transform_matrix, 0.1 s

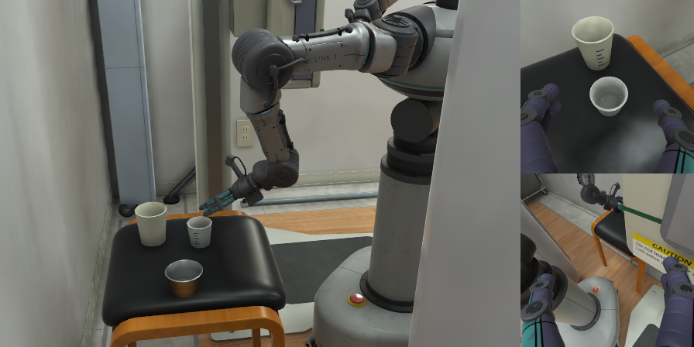R 236 -77 799, -10 86 -50, 99 5 -13, 83, tips 0 -50 96, 8 49 97, -8 49 97. L 278 365 574, 77 25 -59, 24 -97 -10, 76, tips 0 44 96, 8 -43 97, -8 -43 97. Camera -355 1100 1098, 52 -74 -43, -81 -58 1
right matrix: 0.085 0.991 -0.104 0.236 0.509 0.047 0.860 -0.077 0.857 -0.125 -0.500 0.799; gripper: 0.083; thumb: 0.000 -0.050 0.096; index: 0.008 0.049 0.097; middle: -0.008 0.049 0.097
left matrix: 0.593 0.239 0.769 0.278 0.061 -0.965 0.254 0.365 0.803 -0.104 -0.587 0.574; gripper: 0.076; thumb: 0.000 0.044 0.096; index: 0.008 -0.043 0.097; middle: -0.008 -0.043 0.097

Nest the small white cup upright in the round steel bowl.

right matrix: 0.084 0.991 -0.104 0.236 0.509 0.047 0.860 -0.077 0.857 -0.125 -0.500 0.799
left matrix: 0.592 0.238 0.770 0.278 0.061 -0.966 0.252 0.365 0.803 -0.102 -0.587 0.574; gripper: 0.077; index: 0.008 -0.044 0.096; middle: -0.008 -0.044 0.096
